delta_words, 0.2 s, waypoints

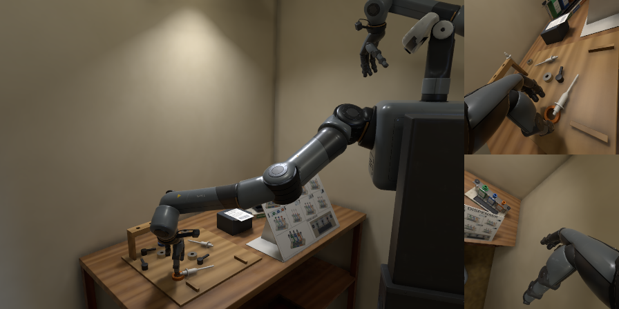R 540 -38 1250, 36 92 -18, -11 23 97, 96, tips 17 -13 122, 29 106 123, 6 107 125, -18 107 121. L -184 588 956, 1 100 0, 7 0 -100, 55, tips 17 -11 124, 27 -82 125, 6 -82 125, -13 -40 66. Base. Camera 653, 0 23 97, 100 1 0

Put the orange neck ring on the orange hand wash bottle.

R right 0t500500500i500500500m500500500r500500500 L down 24 away 1 open 1t500500500i500500500m500500500r500500500 B500500500
